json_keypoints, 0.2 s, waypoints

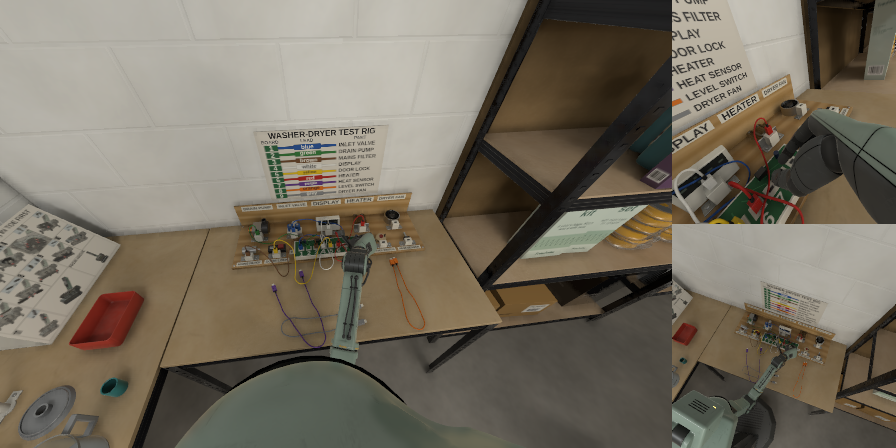R 667 -269 900, 71 19 -68, 22 -97 -4, 2, tips 20 42 149, 21 73 151, 8 52 89, -13 48 80. Base. Head -17 46. Camera 107 -24 1627, 67 -20 -72, -29 -96 0
{"arm": {"points": [582.4, -291.7, 982.2, 664.7, -258.5, 900.6, 669.6, -279.9, 899.8], "thumb": [19.9, 41.5, 149.0], "index": [21.0, 72.7, 150.8], "middle": [8.3, 52.4, 89.4], "ring": [-13.4, 48.1, 79.7]}, "base": [0.0, 0.0, 0.000], "head": [-0.296, 0.800]}

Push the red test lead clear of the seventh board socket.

{"arm": {"points": [581.8, -294.8, 970.2, 665.5, -262.1, 890.0, 670.1, -282.0, 889.2], "thumb": [19.9, 46.5, 149.0], "index": [22.0, 66.2, 150.8], "middle": [8.3, 52.4, 89.5], "ring": [-13.4, 48.3, 80.3]}}
